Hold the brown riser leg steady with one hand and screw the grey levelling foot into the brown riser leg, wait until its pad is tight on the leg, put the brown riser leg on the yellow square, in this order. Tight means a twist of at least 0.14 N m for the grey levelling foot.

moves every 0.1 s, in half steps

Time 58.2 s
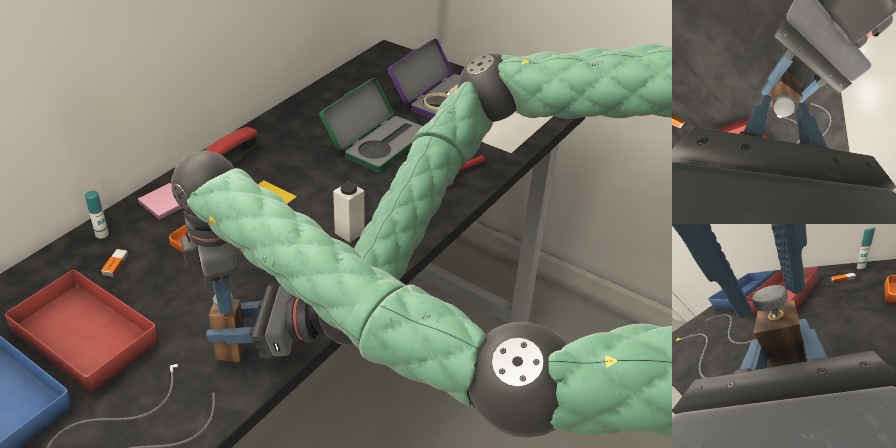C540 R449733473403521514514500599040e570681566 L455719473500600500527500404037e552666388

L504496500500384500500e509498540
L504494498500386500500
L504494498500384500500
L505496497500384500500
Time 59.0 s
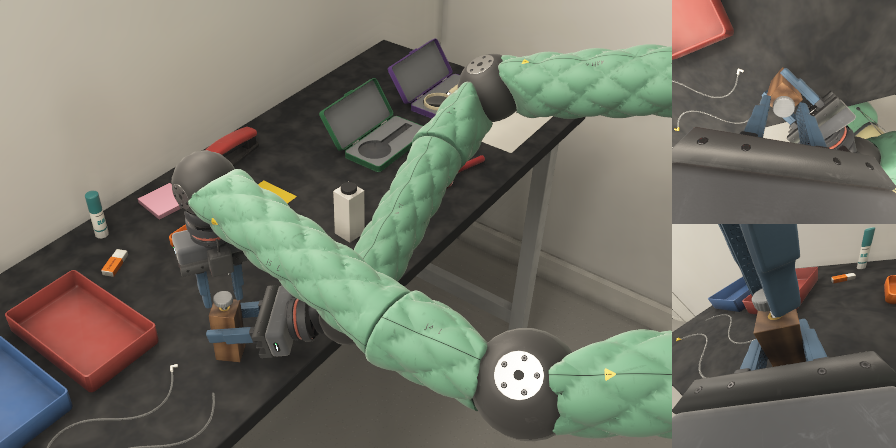C540 R449733473403521514514500599040e570681566 L455719473500600500591500541037e553671391

L505496497500484500500
L503496496500544500500e501476529
L504496498500588500500
L504496498500612500500
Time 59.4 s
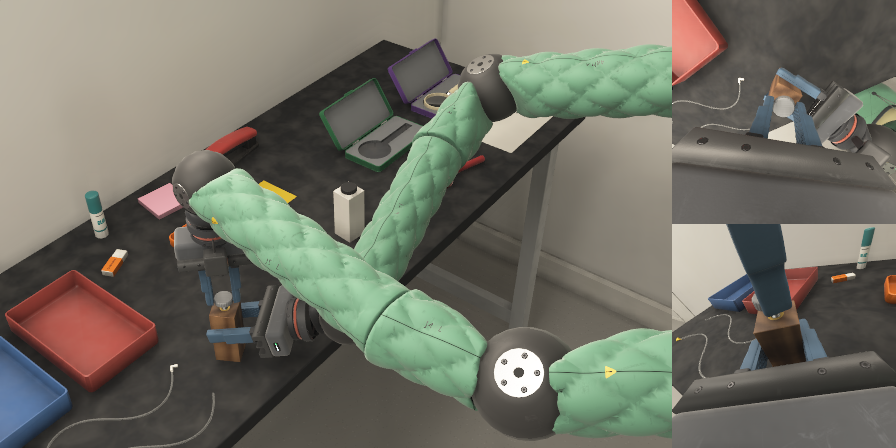C540 R449733473403521514514500599040e570682566 L455719473500600500600500503029e553670390

L504496498500616500500e500472527
L504496498500612500500
L504496498500614500500
L504496498500614500500
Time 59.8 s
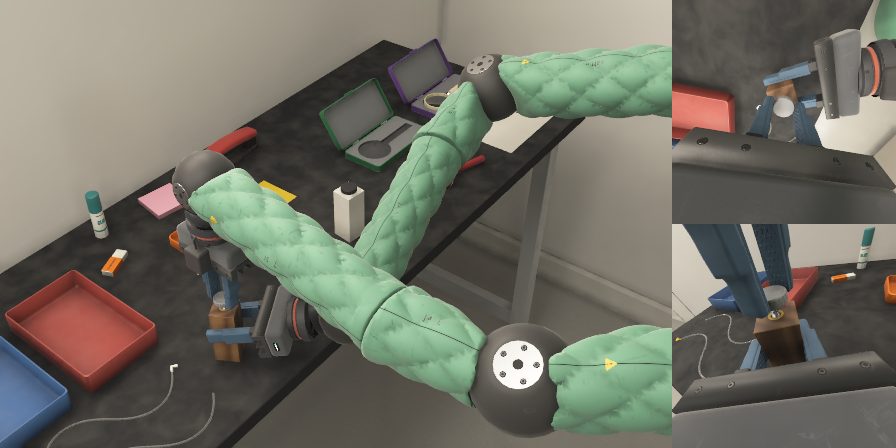C540 R449733473403522514514500599040e570681566 L455719473500600500577500436029e552667389

L504496498500612500500
L504496498500614500500e502478530
L504496498502614499500
L504496498502612499500
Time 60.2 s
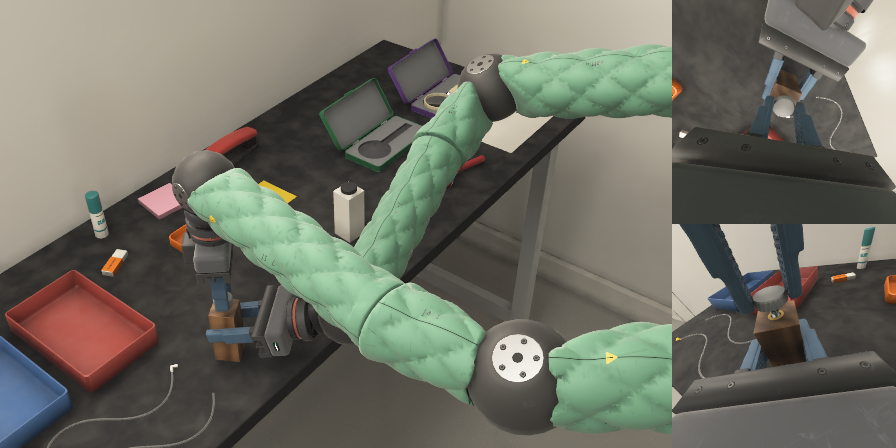C540 R449733474403522514514500599040e570681566 L455719473500600500494500400029e551665388

L504496498500612500500
L504496498501612502500e500482531
L504496498502614499500
L504496498502616499500
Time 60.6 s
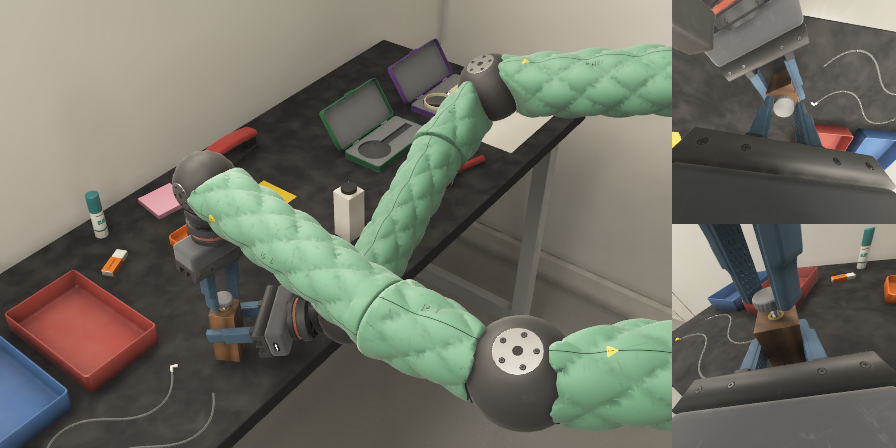C540 R449733474403522514514500599040e570681566 L455719472500600499423500436029e551663387

L504496500502614499500
L504496500502614499500e505488533
L504496500502610499500
L504496500500614500500
